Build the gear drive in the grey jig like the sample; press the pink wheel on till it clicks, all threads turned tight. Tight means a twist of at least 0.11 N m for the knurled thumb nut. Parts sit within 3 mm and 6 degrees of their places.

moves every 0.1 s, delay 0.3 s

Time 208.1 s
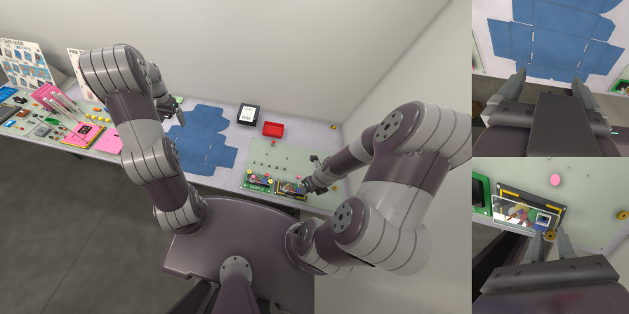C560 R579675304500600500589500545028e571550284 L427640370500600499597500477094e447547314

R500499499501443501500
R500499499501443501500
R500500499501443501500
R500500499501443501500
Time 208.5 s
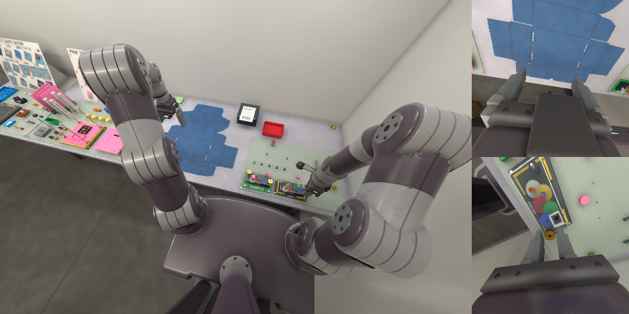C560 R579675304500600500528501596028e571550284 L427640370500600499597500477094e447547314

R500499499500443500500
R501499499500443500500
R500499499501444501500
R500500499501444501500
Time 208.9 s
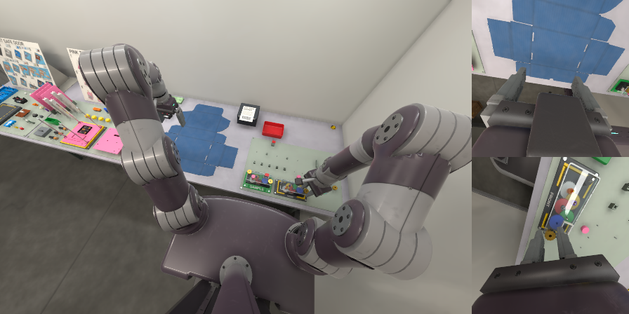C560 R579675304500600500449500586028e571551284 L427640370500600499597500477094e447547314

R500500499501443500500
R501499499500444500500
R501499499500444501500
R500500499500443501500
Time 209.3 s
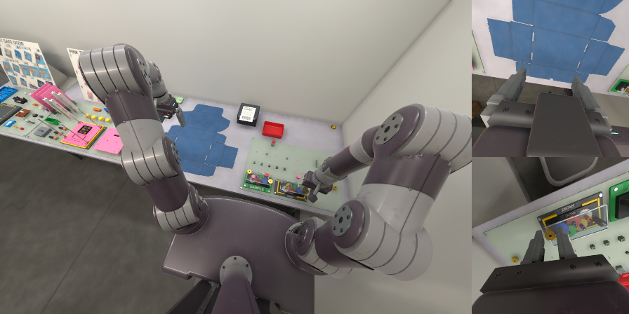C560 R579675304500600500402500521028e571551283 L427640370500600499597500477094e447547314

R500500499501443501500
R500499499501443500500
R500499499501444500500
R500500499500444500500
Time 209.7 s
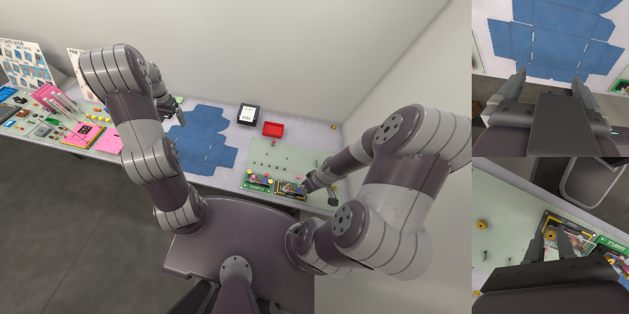C560 R579675304499600500417499444028e571551283 L427640370500600499597500477094e447547314

R501500499500443501500
R501499499501443501500
R500499499501443501500
R500499499501444500500
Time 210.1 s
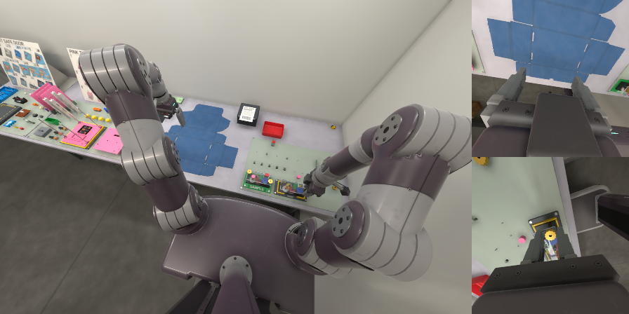C560 R579675304500600499484499401028e571551284 L428640370500600499597500477094e447547314

R500500499500446500500
R500500499500453501500
R500499499500471501500
R500499499501489500500
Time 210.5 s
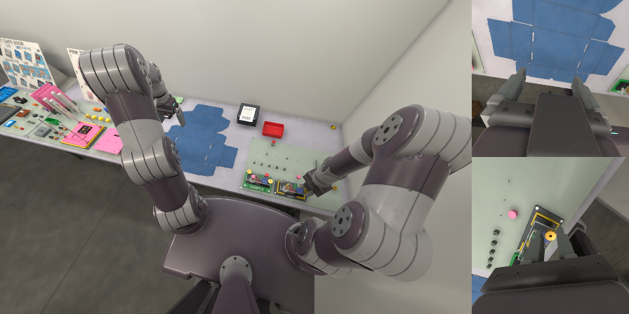C560 R579675304500600500552500415028e570551283 L427640370500600499597500477094e447547314

R500499499501498500500
hold
hold
R501500499500508500482
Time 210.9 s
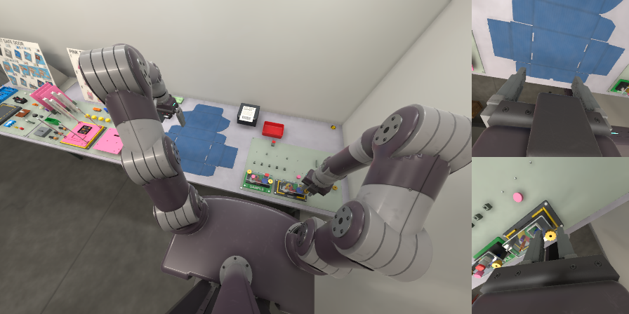C560 R579675304500600500579500438028e570551283 L427640370500600499597500477094e447547314

R501500499500518500500
R500499499500534500500
R500499499499548499500
R500499499499556499500
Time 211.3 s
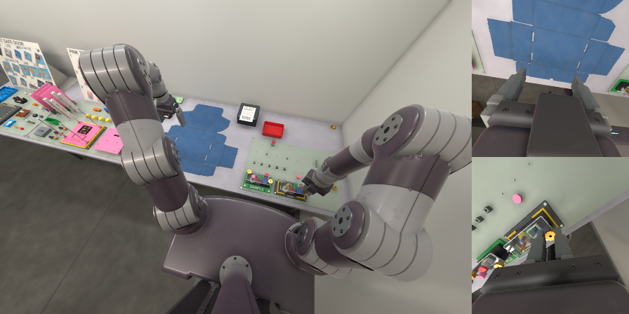C560 R579675304499600500571500429020e571551283 L428640370500600499597500477094e447547314

R500500498500557499500
R500500498500556499500
R500500498499557500500
R500500499499557500500
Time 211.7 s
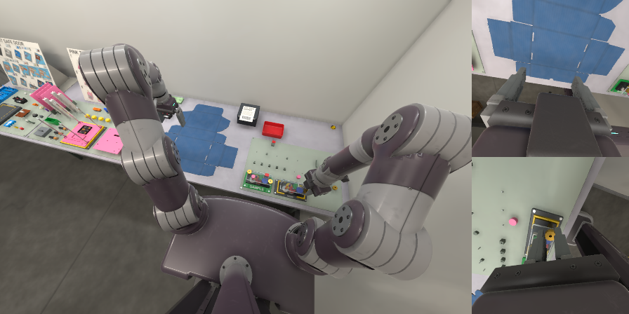C560 R579675304500600500504500400020e571551283 L427640370500600499597500477094e447547314

R500500499499557500500
R500500499499557500500
R500500499499557500500
R500500498499556499500
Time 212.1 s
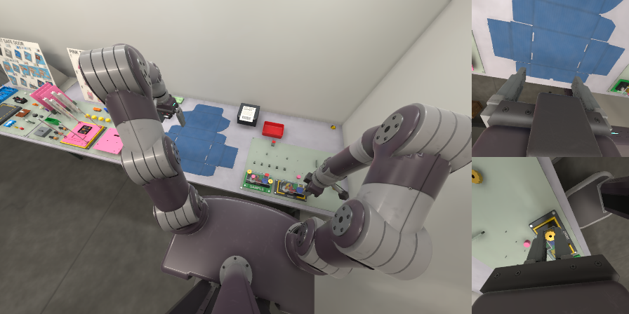C560 R579675304500600500430500428020e571551284 L428640370500600499597500477094e447547314

R500500498499557499500
R500500499500557500500
R500499499500557500500
R500499499500557500500
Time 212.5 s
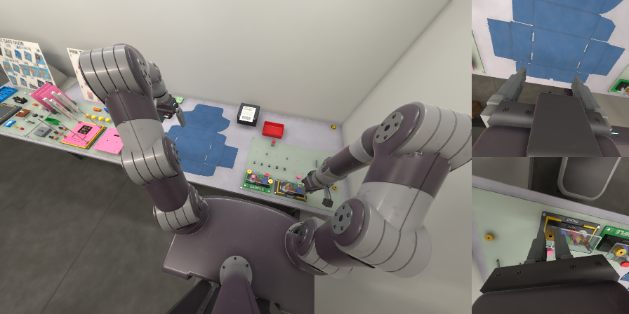C560 R579675303500600499400500502020e571550284 L428640370500600499597500477094e447547314

R500500500500556499500
R500500500499557499500
R500500499499557499500
R500500499499557499500
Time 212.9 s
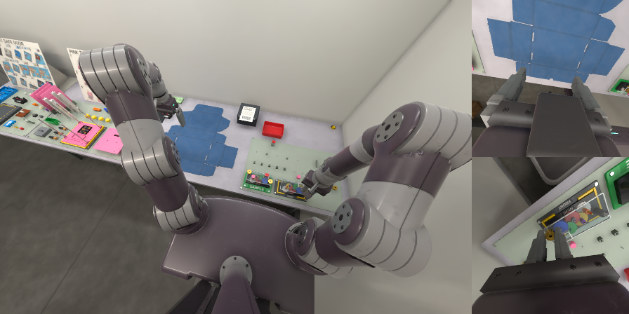C560 R579675303499600500426500567020e571550284 L427640370500600499597500477094e447547314

R500500499500557499500
R500500499500556500500
R500500499500557500500
R500500499499556500500
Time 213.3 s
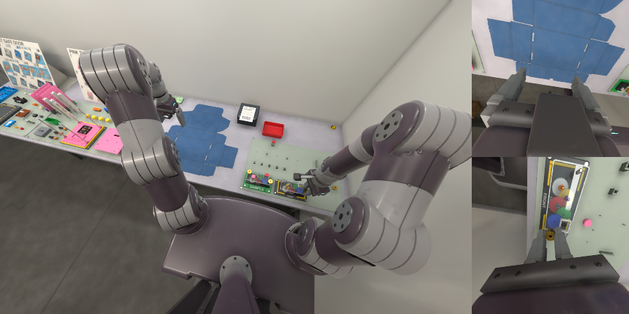C560 R579675304500600500509500600020e571550285 L428640370500600499597500477094e447547314

R500500499499557499500e499501499 Le500499500
R501500499499557499500
R501500499500556500500
R501499499500553500500
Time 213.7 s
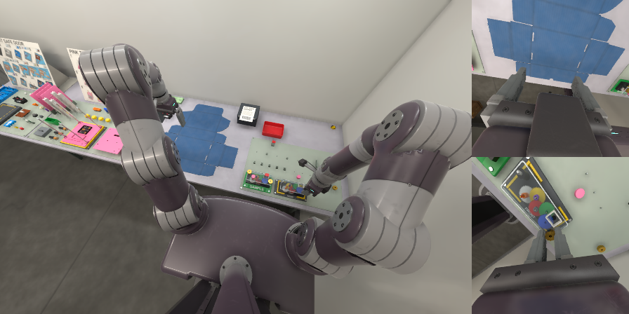C560 R579675304500600500579500562020e571550285 L427640370500600499597500477094e447547314

R501499499499547499500
R500499499499530499500
hold
hold
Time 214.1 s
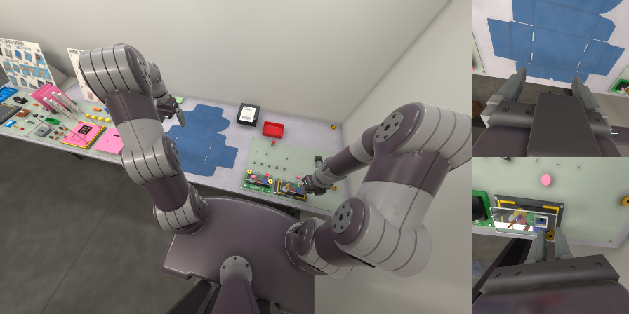C560 R579675304499600500600501498020e571551284 L427641370500600499597500477094e447547314

hold
hold
R500500499500492500510
R500500499500482500508
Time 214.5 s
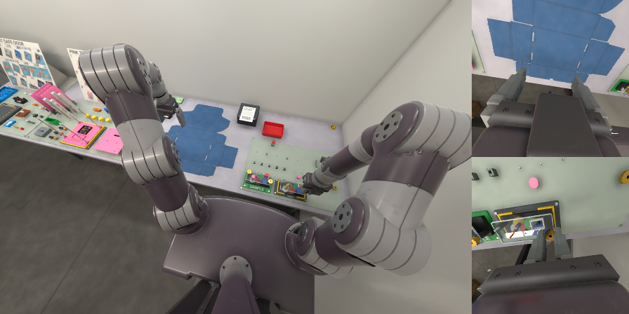C560 R579675304500600499598500481020e571550285 L427640370500600499597500477094e447547314

R500499498501466501500
R501499499501452501500
R501499499501444501500
R500500499500443500500
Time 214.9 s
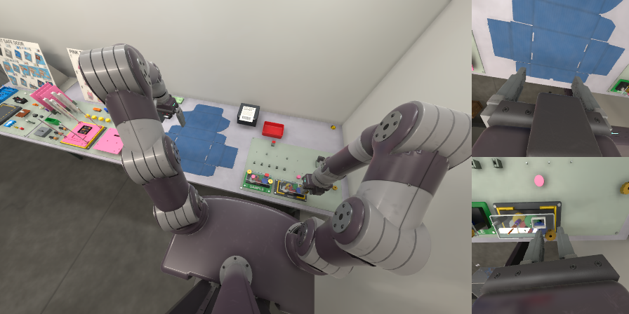C560 R579675303500600500600500507028e571551285 L427641370500600499597500477094e447547314

R500499499500443500500
R500499499501443501500
R500499499501444501500
R500500499500444501500
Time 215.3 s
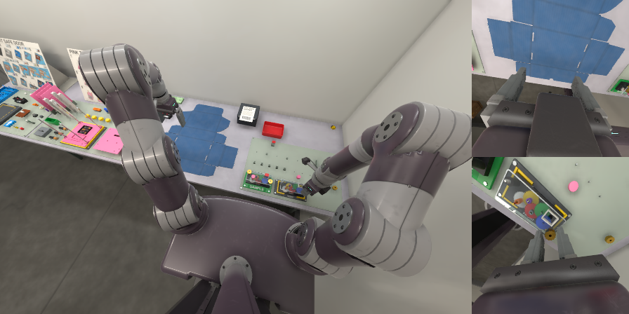C560 R579675304500600499571500570028e571551284 L427640370500600499597500477094e447547314

R500500499500443501500
R500500499500442501500
R501499499501444501500
R501499499501444501500
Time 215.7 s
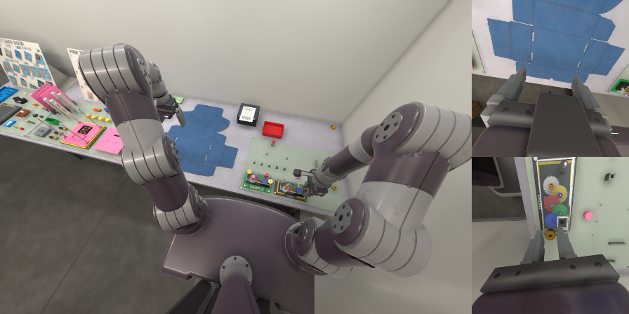C560 R579675304500600499488501599028e571551284 L427640370500600499597500477094e447547314

R500500499501444500500
R500500499501443500500
R500499499500443501500
R500499499500443501500
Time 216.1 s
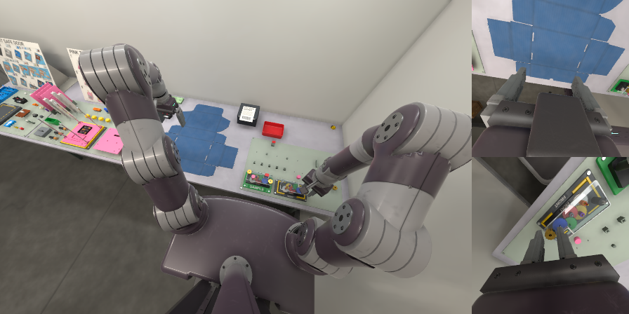C560 R579675304500600500420500559028e571551284 L427640370500600499597500477094e447547314

R500500499500443500500
R500500499501443500500
R501499499501443501500
R501499499501444501500
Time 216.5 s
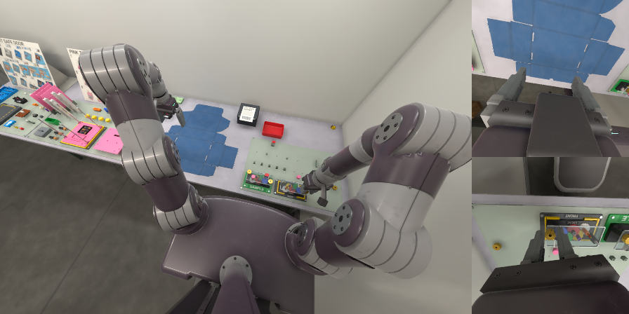C560 R579675304499600499400499492028e571551284 L427641370500600499597500477094e447547314

R500499499500443500500
R500499499500443500500
R500499499501444501500
R500500499501444501500
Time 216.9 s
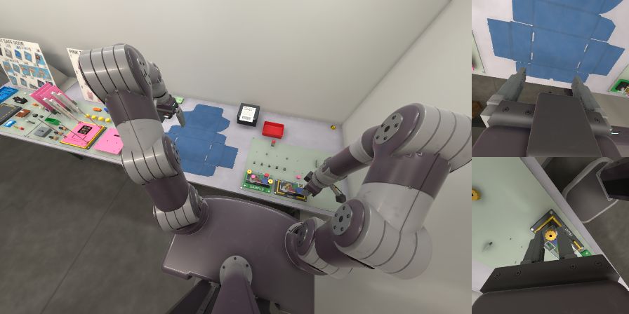C560 R579675304500600500447499415028e571551284 L427640370500600499597500477094e447547314

R501500499501443501500
R501500499501443500500
R500499499501447500500
R500499499500453500500
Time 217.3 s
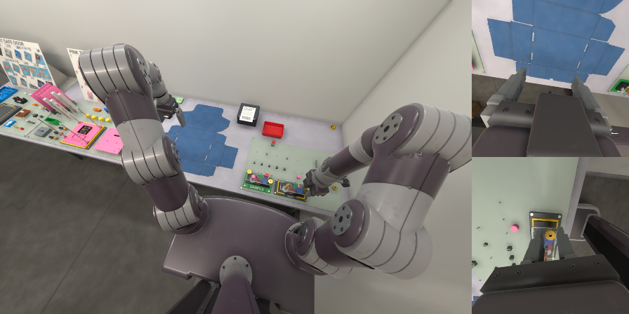C560 R579675303500600500515500401028e571551284 L427641370500600499597500477094e447547314

R500499499500470501500
hold
hold
hold
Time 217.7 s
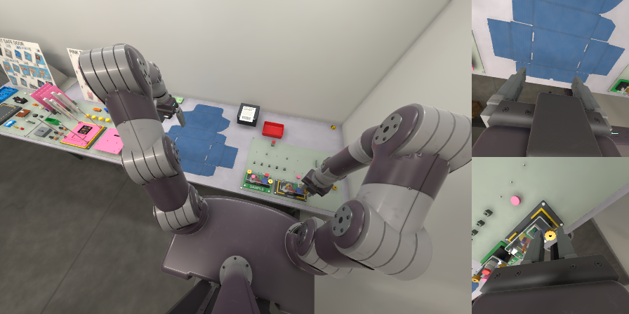C560 R579675303500600499576500435028e571551284 L428641370500600499597500477094e447547314

R500500499500508500482
R500500499500518499500
R500500499500535499500
R500500499500548499500
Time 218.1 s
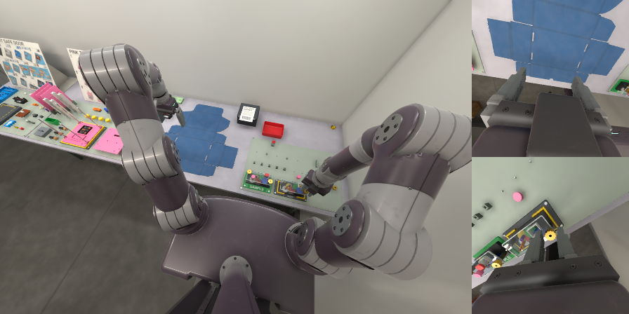C560 R579675304499600500576500435020e571551284 L427641370500600499597500477094e447547314

R501500499499555500500
R500500499499556500500
R500500499499557499500
R500500499499557499500
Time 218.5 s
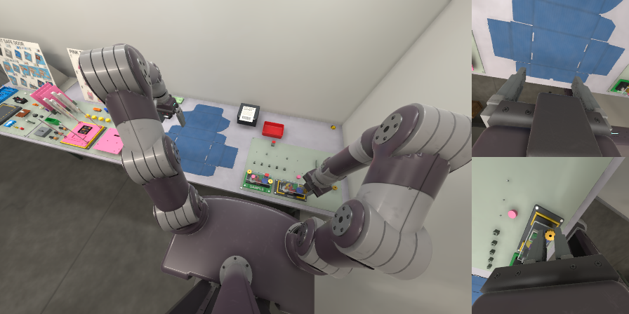C560 R579675304500600500525500403020e571551284 L428641370500600499597500477094e447547314

R500500499499557500500
R500500499500557500500
R500500499500557499500
R500500499499557500500
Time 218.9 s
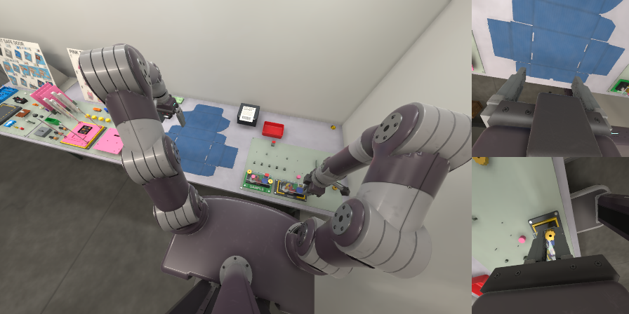C560 R579675304500600500446499416020e571551284 L428641370500600499597500477094e447547314

R500500499499556500500e499501498 Le500499500
R500500499499557500500
R500500499500557499500
R501500499500557499500
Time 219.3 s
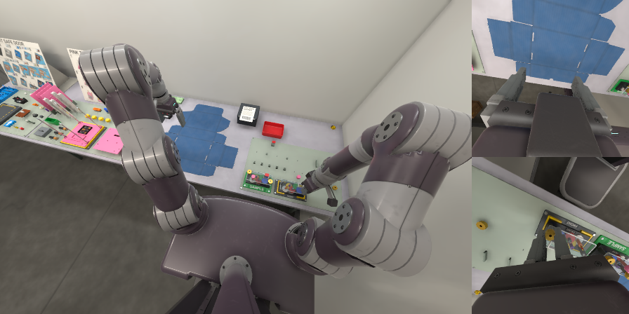C560 R579675304500600500402500482020e571551284 L427641370500600499597500477094e447547314

R501500499500557499500
R501500499499556500500
R501500499499557499500
R500500499499557499500
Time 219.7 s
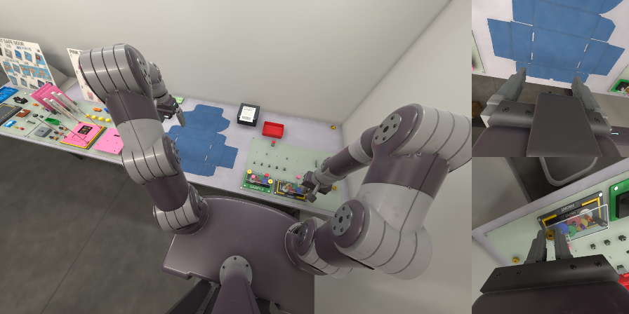C560 R579675304500600500420500559020e571551284 L428641370500600499597500477094e447547315

R500500499500557499500
R500500498500557499500
R500500498499557499500
R500500499499557500500
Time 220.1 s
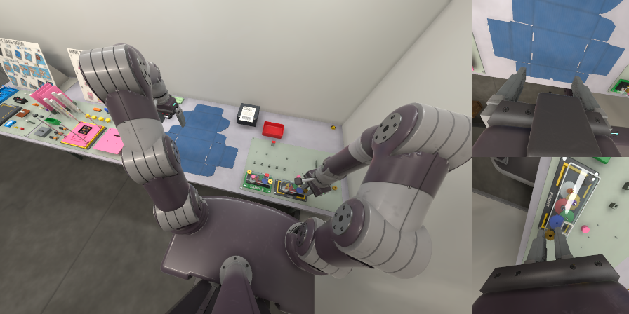C560 R579675304500600500488500599020e571551284 L427641370500600499597500477094e447547315

R500500499499557500500
R500500499500557499500
R500500499500557499500
R500500499499557500500
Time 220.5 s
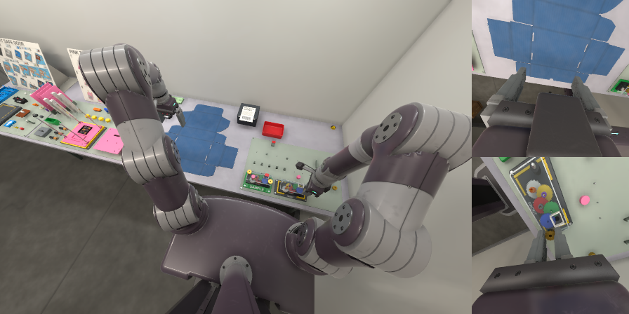C560 R579675304499600499565501576020e571551285 L428641370500600499597500477094e447547315

R501500499499553500500
R501500499500547499500
R500500499500530499500
hold
